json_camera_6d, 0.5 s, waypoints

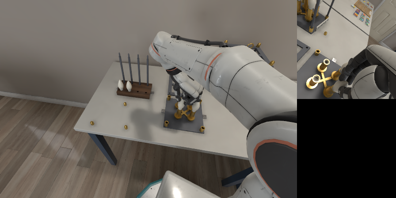R 166 2 652, -8 62 78, 97 21 -7, 12, tips 21 51 176, 34 82 178, 8 85 177, -14 60 80, -31 60 72. Base. Head 27 49. Camera 1487, 0 -65 -76
{"arm": {"position": [0.166, 0.002, 0.652], "rotation": [0.213, -0.751, 0.626, 0.974, 0.215, -0.074], "gripper": 0.012, "thumb": [0.021, 0.051, 0.176], "index": [0.034, 0.082, 0.178], "middle": [0.008, 0.085, 0.177], "ring": [-0.014, 0.060, 0.080], "little": [-0.031, 0.060, 0.072]}, "base": [0.000, 0.000, 0.000], "head": [0.464, 0.861]}

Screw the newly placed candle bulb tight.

{"arm": {"position": [0.167, 0.002, 0.654], "rotation": [0.979, -0.150, 0.135, 0.201, 0.796, -0.571], "gripper": 0.000, "thumb": [0.024, 0.063, 0.172], "index": [0.032, 0.075, 0.176], "middle": [0.008, 0.079, 0.175], "ring": [-0.014, 0.060, 0.079], "little": [-0.031, 0.060, 0.072]}, "base": [0.000, 0.000, 0.000], "head": [0.464, 0.861]}
